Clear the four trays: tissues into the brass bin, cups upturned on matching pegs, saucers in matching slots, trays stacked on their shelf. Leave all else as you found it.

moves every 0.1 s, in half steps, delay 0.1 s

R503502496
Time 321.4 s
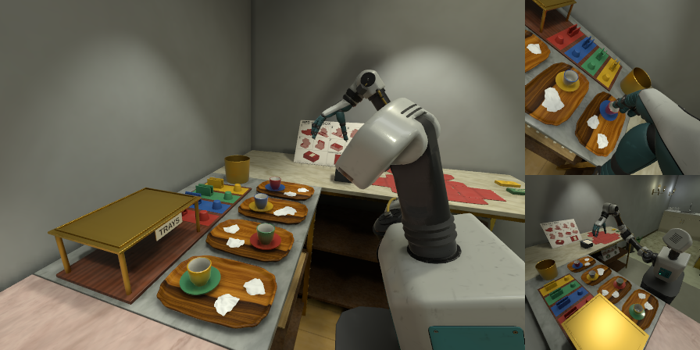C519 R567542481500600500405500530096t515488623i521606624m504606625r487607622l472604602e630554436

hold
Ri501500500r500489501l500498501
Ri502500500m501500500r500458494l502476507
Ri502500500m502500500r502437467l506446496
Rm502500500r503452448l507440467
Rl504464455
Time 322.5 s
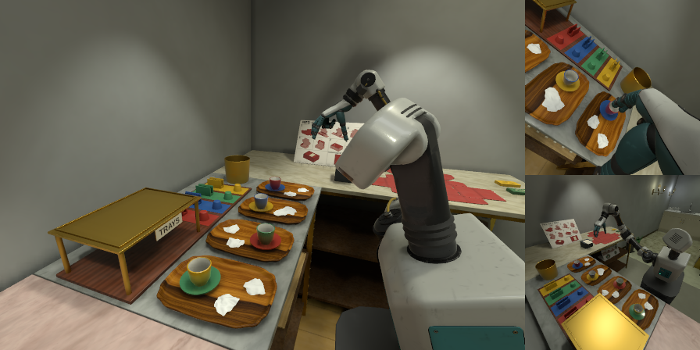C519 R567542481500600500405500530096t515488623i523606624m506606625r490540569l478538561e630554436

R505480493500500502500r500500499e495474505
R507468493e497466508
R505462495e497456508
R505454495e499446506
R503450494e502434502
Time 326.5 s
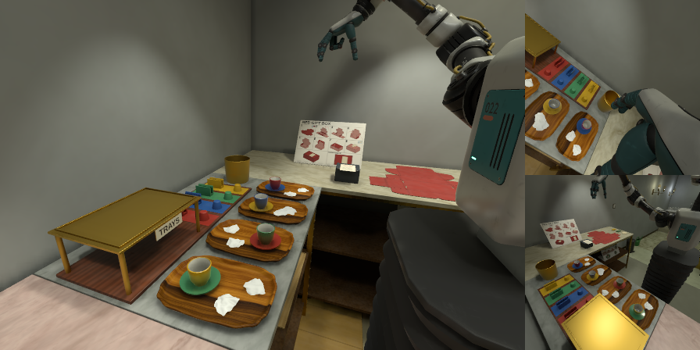C519 R567474481500600500405500531094t515492624i523599625m506602625r490540566l479539559e643473432

R475512545524510515500t500512500i501489500m500488500
R474474548544506527500t500513500i501488500m500488500
R480432535561500535500t500513500i500488500m500488500e466570533
R492400513566498540500t500512500i500488500m500488500e460570531
R502384500565500538500t500510500i500488500m500488500e453556526
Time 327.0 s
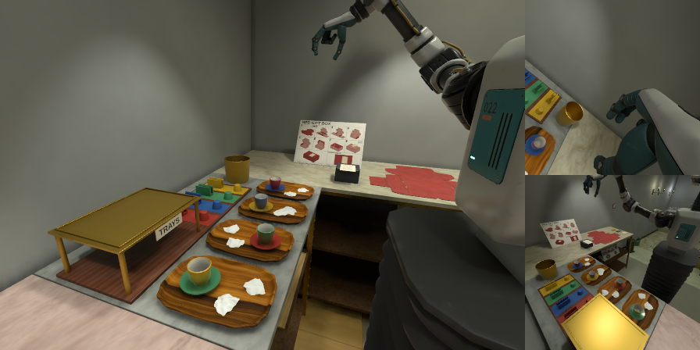C519 R559466494480593532410470530052t515513624i524578625m506582625r490540566l479539559e638487439

R513384488561504535500t500509500i500488500m500488500e450542522
R522384479557506535500t500509500i500495500m500489500e444536521
R527386472551508536500t500509500i500496500m500495500e426534521
R530390468547510534500t500504500m500496500e438522516
R526398466541512535500i500499500m500499500e431516513
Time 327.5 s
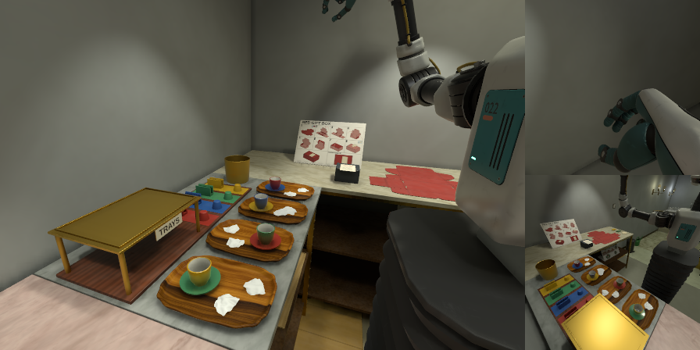C519 R561435493459557571426434510024t515527625i524566626m506566625r490540566l479539559e626498444

R522408465537514538500t500506499i499496499m500495499r500500499e451514508
R493442479522512533500t500501500i500499500m500499500r500501500e449522508
R452496502501508526500t500501500e416534509
R418544524482504518500e394544507
R407574534473500507500i500501500e402548502
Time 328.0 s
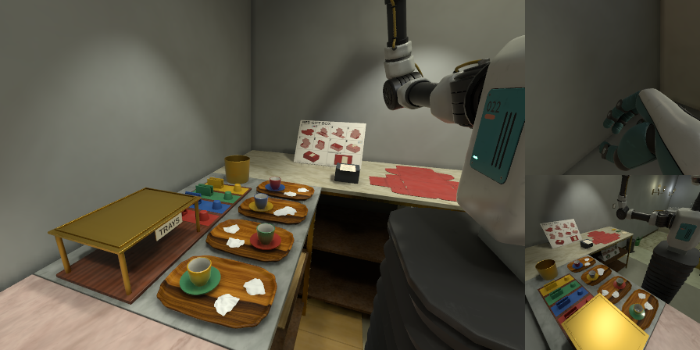C519 R557420491454532583447415504019t515530624i524563625m506564625r490541566l479539559e614500446

R418586535470498502500e423544498
R431592529469498498500
R439600528471500496500
R443604527471502494500
R447608527469502494500
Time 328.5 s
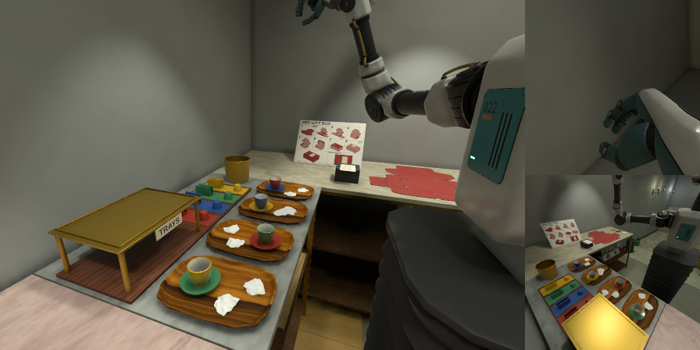C519 R536443499454553572447419526019t515530624i524564625m506564625r490541566l479539559e603509446

R451612526469502494500
R459614523471504494500
R467614522471506494500
R472616520471506494500
R478620517471508494500
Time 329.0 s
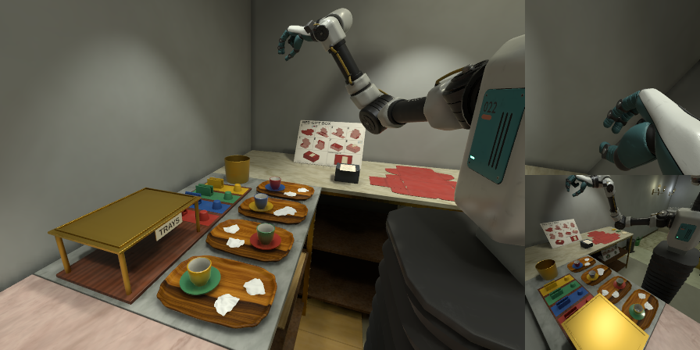C519 R523472506460573556443433547019t515530624i524564625m506564625r490541566l479539559e599518445

R484622514471510494500
R490624513471510494500
R496626513473512491500
R501626510473512491500
R507624507475514491500
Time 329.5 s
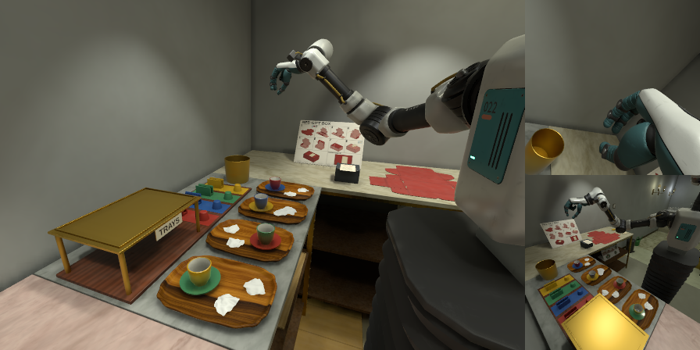C519 R517504510470587539444451567019t515530624i524564625m506564625r490541566l479539559e600526443

R513624504475516493500
R518624502477516493500
R522624499477516491500
R528624498477518491500
R534624496479520491500
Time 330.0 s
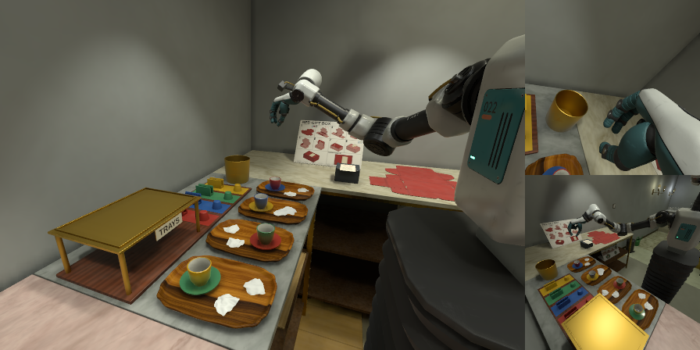C519 R519536510482596522451472582019t515530624i524564625m506564625r490541566l479539559e603535440

R540620495481520490500
R543618491483520490500
R547618488483522490500
R549616486485522490500
R550612484487522492500
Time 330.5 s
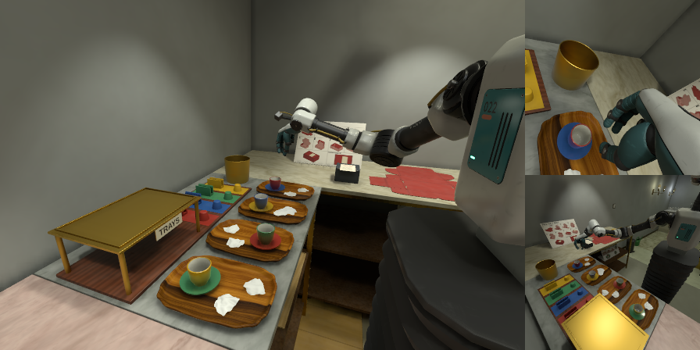C519 R527567508493600507465491593019t515530624i524564625m506564625r490541566l479539559e606543436

R550604480489522491500
R544588480493518493500
R534570482495516495500
R524552483500512498500
R516532486
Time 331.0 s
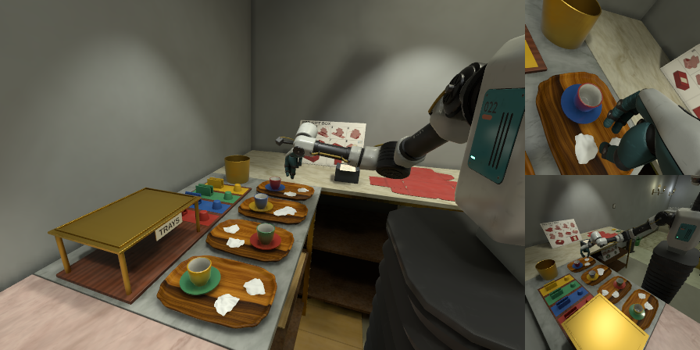C519 R536591504500600500480500598019t515530624i524564625m506564625r490541566l479539559e610551431

R511516491502504500500
hold
hold
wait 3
R510494497
hold
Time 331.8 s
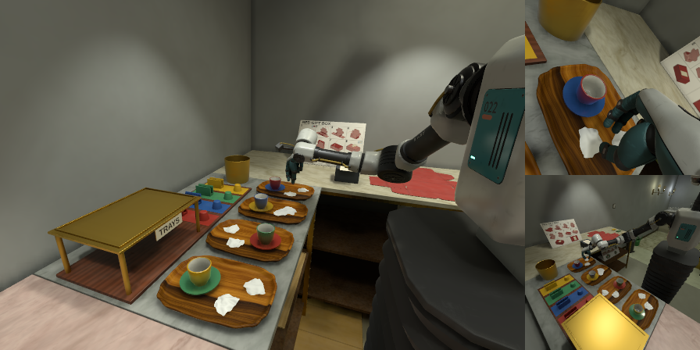C519 R537594503500600500482500598019t515530624i524564625m506564625r490541566l479539559e610554429

R510494497
hold
hold
hold
R506510497t500497500i500502500m500503500
R504526498
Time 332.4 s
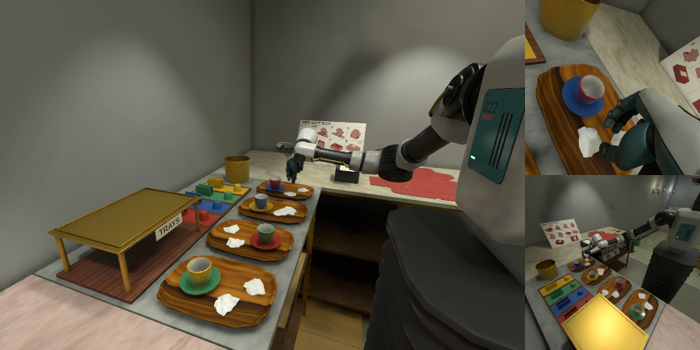C519 R537594503501600500482500598020t515529624i524564625m506564625r490541566l479539559e611554429

R501546496i500502500
R501554496
R501554496
R504542498
R506528497
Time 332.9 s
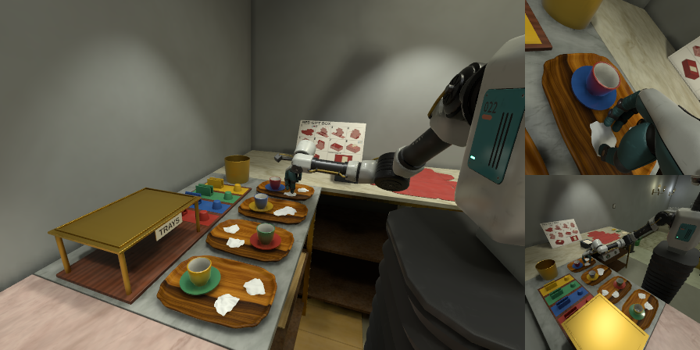C519 R536606503501600500482500598025t515527624i524567625m506567625r490541566l479539559e606559424

R508516497
hold
hold
hold
hold
hold
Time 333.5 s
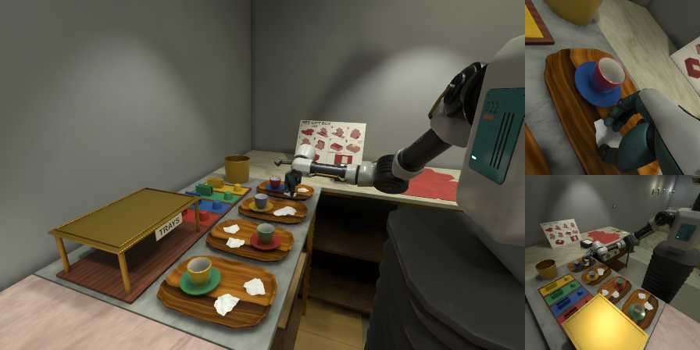C519 R536609503500600501482499598025t515527624i524567625m506567625r490541566l479539559e605561423

hold
R508504497t500505500i500495500m500495500
hold
R508506497t500506500i500495500m500495500
Rt501506500i500495500m500495500
Rt501507500i500495500m500495500
Rt501508499i500495500m500495500
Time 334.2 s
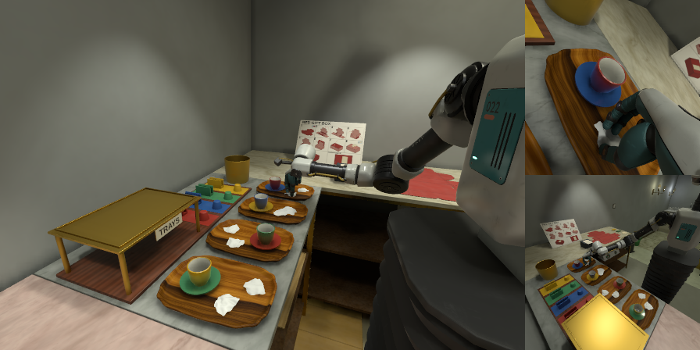C519 R536609503500600500481500598017t514528625i524560626m506560626r490541566l479539559e605560423

Rt501509499i500494500m500495500
Rt501510499i500494500m500495500
Ri500494500m500494500
Rt500508499i500494499m500494500
Rt500508499i500495498m500494499
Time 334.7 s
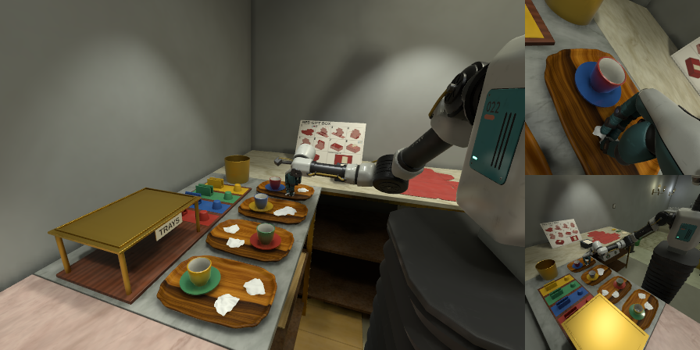C519 R536609503500600500481500598002t515535625i524552626m506552626r490541566l479539559e604560423

Rt500508500
Ri499499500m500499499
Rt502519493i497493498m499491495r500500499l500500499
Rt504534483i494485493m498483490r500500497l500500497
Rt506544473i492480489m497477485
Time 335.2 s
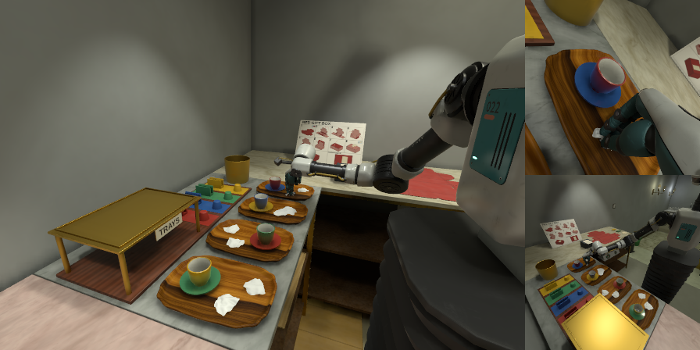C519 R536609503500600501481500598000t515538626i524548625m506550626r490541566l479539559e604560423

Rm497479486r500500497l501500497
Rr500500497
Rl500500498
Rr500500497l500500498
Rl500500498
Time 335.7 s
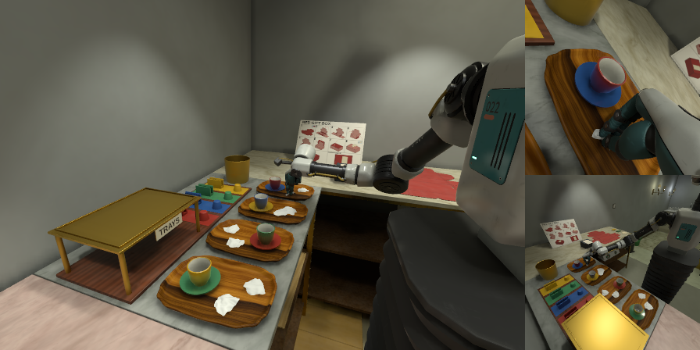C519 R536609503500600501481500598000t515539625i524546624m506548626r491540561l479540555e604560423

Rr499500497l500501498
Rl500501498
Rr500501498
Rl500501499
Rt506543475r500501499
Rr500501499
Ri492482490
Rr499502499
hold
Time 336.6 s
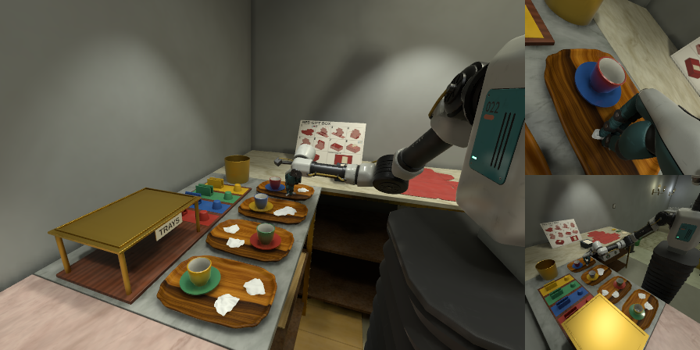C519 R536609503500600501481499598000t515540625i524546624m506548625r490543556l478541551e605561423

hold
hold
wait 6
R507494495
R507478495
R505448495
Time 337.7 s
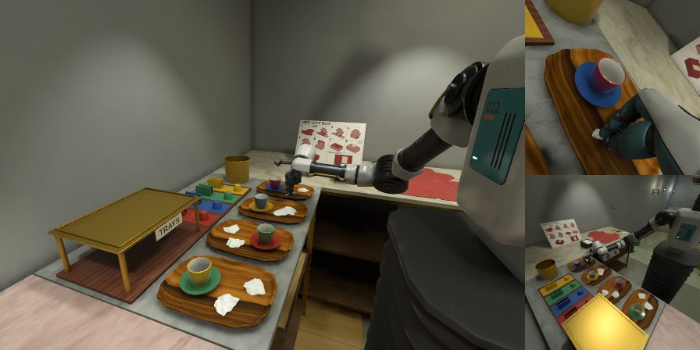C519 R536609503500600500482500598000t515540625i524547624m506548626r489543556l478541551e605560423

R501422494502498502500
R485412490506494503500
R464416484513488506500
R439422479517482508500
R422430476521476509500
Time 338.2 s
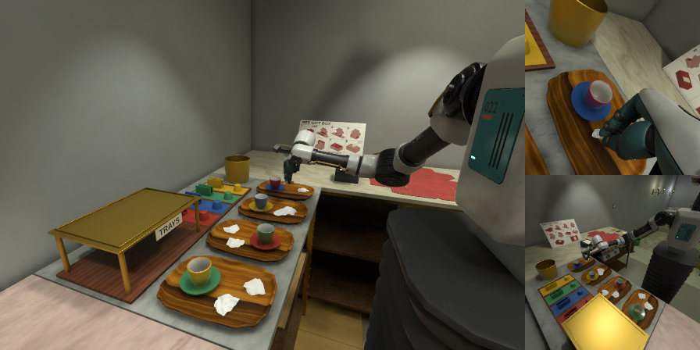C519 R532593501498600505477495597000t515540625i524547624m506548626r489543556l478541551e607556427

R412434473524474511500
R410438471526474513500
R409440469528474513500
R411442469528472513500
R414446471526472513500
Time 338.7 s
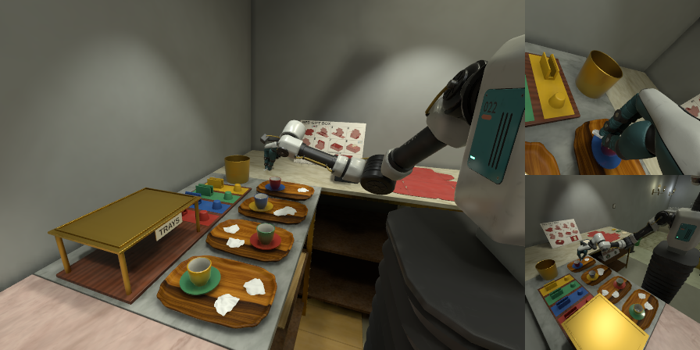C519 R508577496486596523458473587000t515540625i524547625m506548626r489543556l478541551e594561421

R420452474524476511500
R437464480517482510500
R460476487511488507500
R485488494506494503500
R500496496
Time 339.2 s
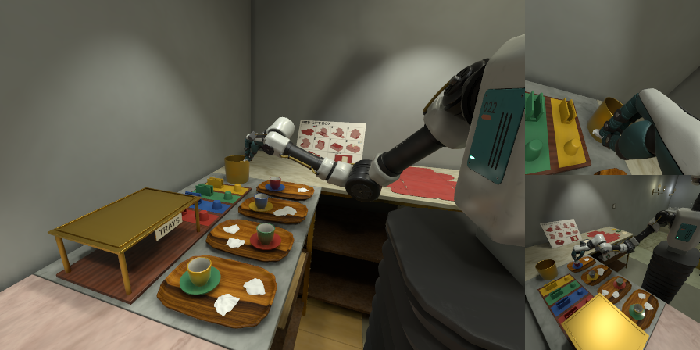C519 R489566491473590536446456572000t515540625i524547625m506548626r489543556l478541551e582563415

hold
hold
hold
hold
hold
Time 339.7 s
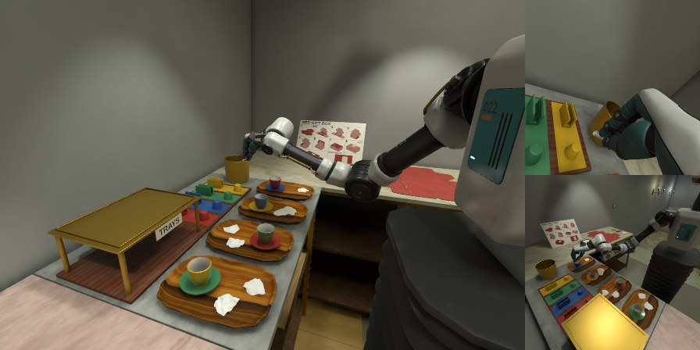C519 R488566491473589536445455570000t515540625i524547625m506548626r489543556l478541551e581563415

hold
B500498501
B499494503
B498489505
B497483507
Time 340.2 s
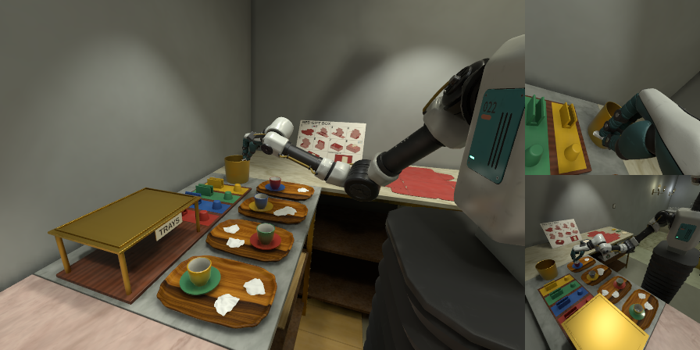C519 R488566491473589536445454570000t515540625i524547625m506548626r489543556l478541551e581563416

B497478509
B496473511
B496469513
B495465515
B494462516
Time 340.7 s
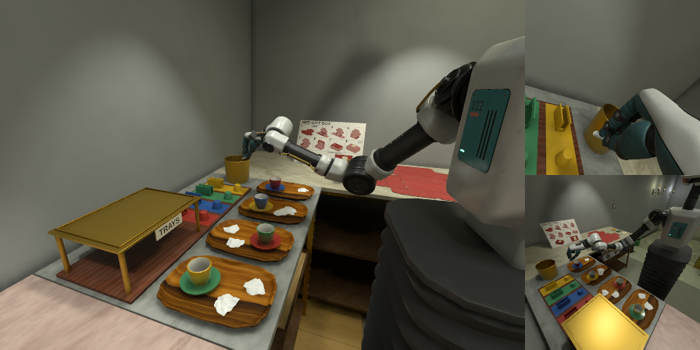C519 R487566500471589535442455568000t515540625i524547625m506548626r489543556l478541551e583563427

B494459517
B494456519
B494454520
B493452520
B493450521
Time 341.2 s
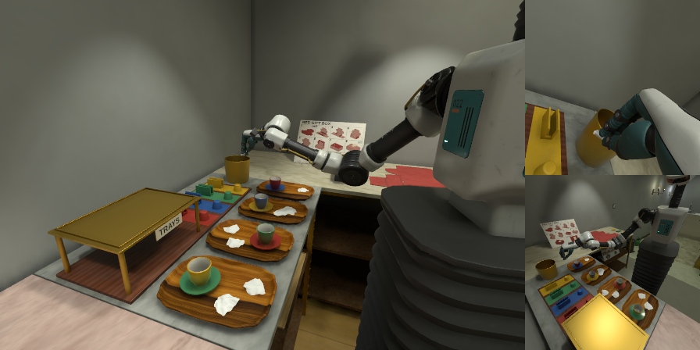C519 R484566513469589533438455564000t515540625i524547625m506548626r489543556l478541551e586563447

B493450521
B493450521
B493450521
B493446522
B493445522
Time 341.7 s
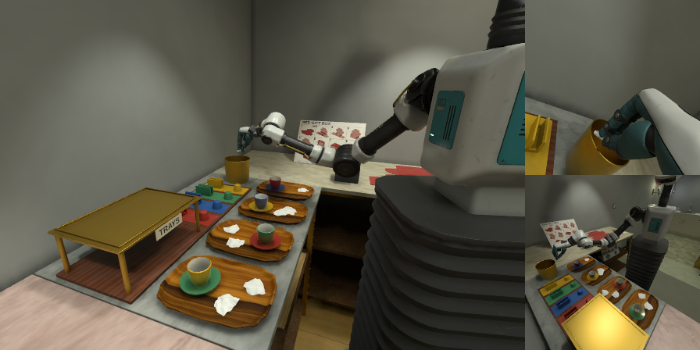C519 R479564523466589532433454558000t515540625i524547624m506548626r489543556l478541551e587563469

B492439525
B487441516
B480438506
B470441489
B481452504
